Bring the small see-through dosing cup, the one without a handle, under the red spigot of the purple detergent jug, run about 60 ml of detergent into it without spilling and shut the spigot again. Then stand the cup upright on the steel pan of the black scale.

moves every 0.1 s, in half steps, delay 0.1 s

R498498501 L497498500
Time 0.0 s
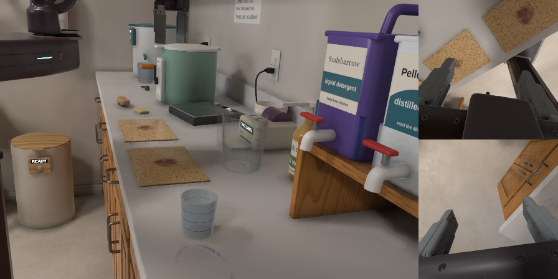C517 R429514347500600500546500589094e388415383 L474514514501600501454501411094e426410497

R502500503499496498500 L499504491500502497500
R511500509496488495500 L501512477501504494500
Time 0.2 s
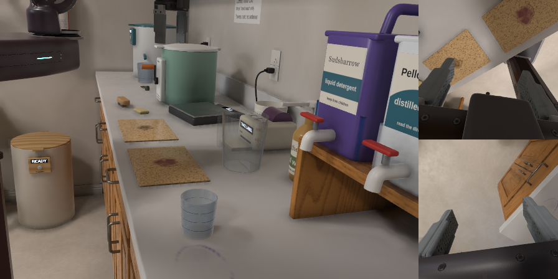C517 R430514348500600500545500590094e388415383 L475515513501600501454501411094e426410497

R526500516493476493500 L504524455502508489500
R542502524490464490500 L510538431503512483500
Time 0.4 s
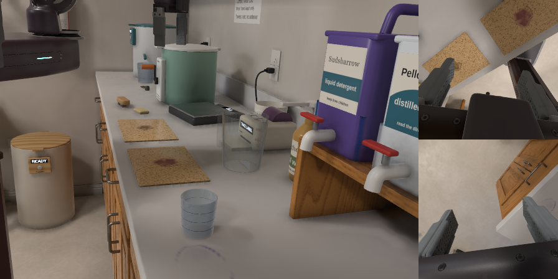C517 R432514349503600497537501593094e388415384 L475518509505600501451504413094e426410495

R555504532487456485500 L512548415500514480500
R560504536484452484500 L514552403498516477500
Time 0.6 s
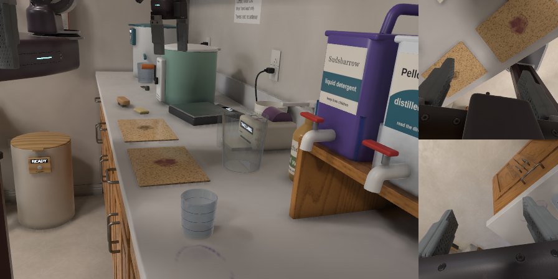C517 R438515352509599494522504598094e390415386 L477523500512599502447508415094e428411493

R561502537484452484500 L514554399496518474500
R561502537484452484500e505498511 L513554395493518473500e526530464
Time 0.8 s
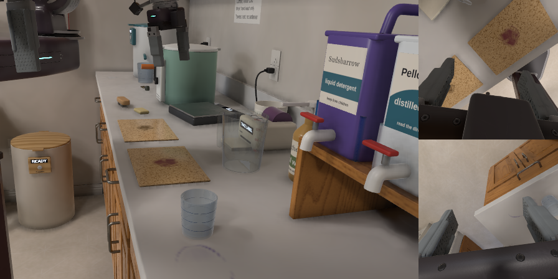C517 R444515355513599490508509599094e390415388 L478527491519598501444511418094e429412491

R556502534486456483500e507498510 L512546403491516477500e504544468
R549502531487462485500e505498506 L509538413490514483500e477554475
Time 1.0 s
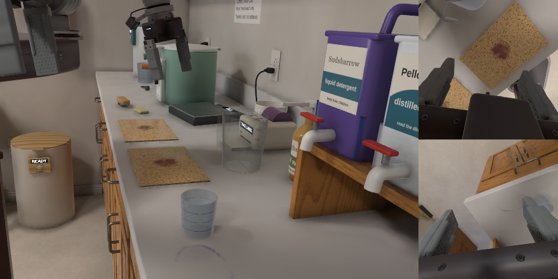C517 R450516359521597487492515599094e392415390 L480534481527596497440514421094e433415488

R543500528486468488500 L506530422491512484500
R539500526487470489500 L505528428489510485500
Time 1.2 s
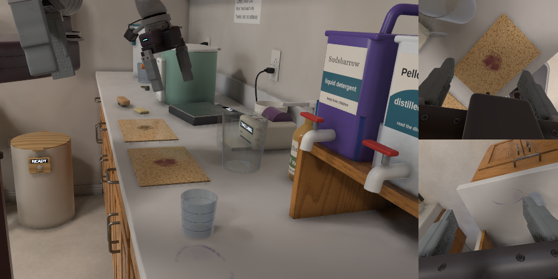C517 R456516363528595485478522595094e394415392 L481539471534594492437517424094e431423484

R534500523490474490500 L506524439491506487500e472546488
R532500521490476490500 L505520445490506490500e503528483
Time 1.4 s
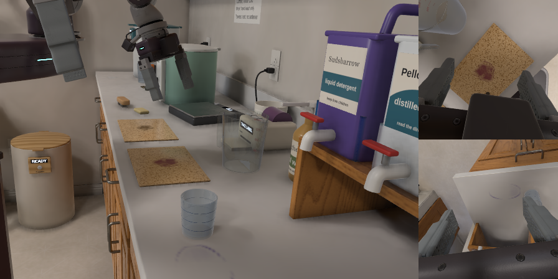C517 R460516365533593484469526591094e395415392 L482542465538592489436517425094e429428482

R531500519491478491500 L505520445490506493500e520518476
R536500523489476491500 L506526437487508489500e531520468
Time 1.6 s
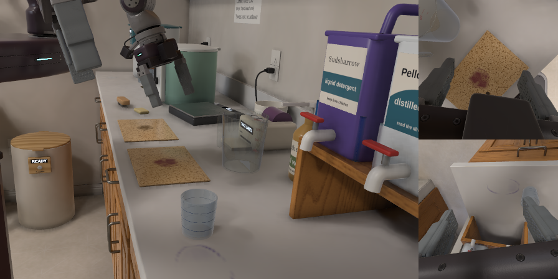C517 R464517367537592484462530588094e396416393 L483544460540590485435516426094e431430480

R552502531482466486500 L506538419485508486500e551530451
R564502540477458482500 L509546403479510485500
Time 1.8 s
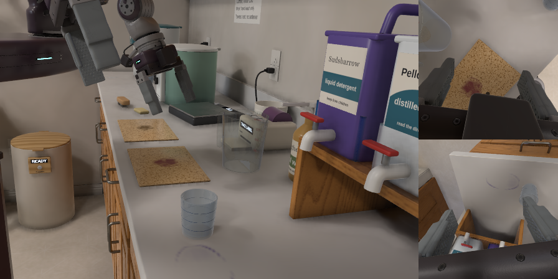C517 R469517370543589483454538580094e398417394 L483548452544588479433516427094e436433475

R570502546474454481500 L512552393477510485500
R572500549474454481500 L511552391474508484500
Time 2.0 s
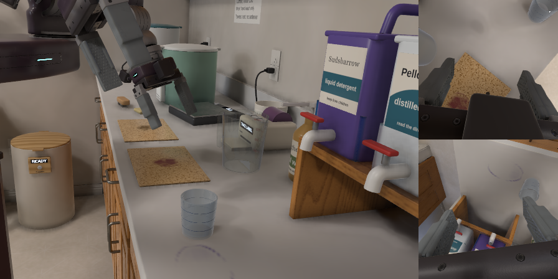C517 R475517373549585483447545571094e400418395 L485553443546585473432514428094e438436471

R572502552470456479500 L508552391472506485500
R570502553469458478500 L506550392472506488500
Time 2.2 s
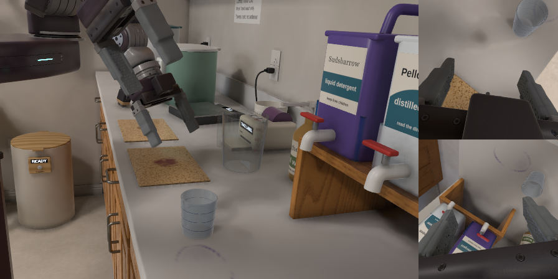C517 R485518379559579483438558553094e400426398 L486560428551578463431510428094e443448461

R569502551468458479500 L506546399471504491500
R571500547468462479500 L507540414475504493500
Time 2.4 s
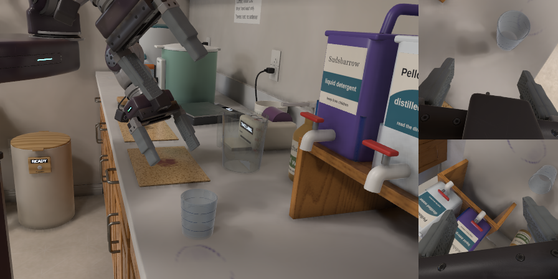C517 R491518384566574484436566540094e399431400 L487564420552573456430507429094e444453458

R574500548466464477500 L506530437481504494500
R575498549465464476500 L502518459488502497500
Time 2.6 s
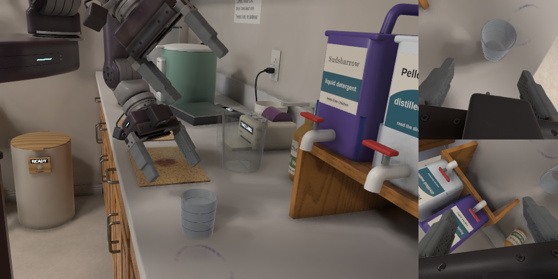C517 R502518390575565485437576518094e399446403 L488569410553568449430502429094e445463451

R571496550464466477500 L499506481492502499500
R560496546468472479500
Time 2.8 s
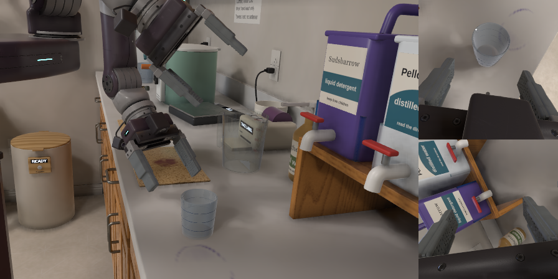C517 R508519394580559487441581504094e399451404 L488570407553566448430501429094e445464450

R543496533476480483500
R526496519486488488500
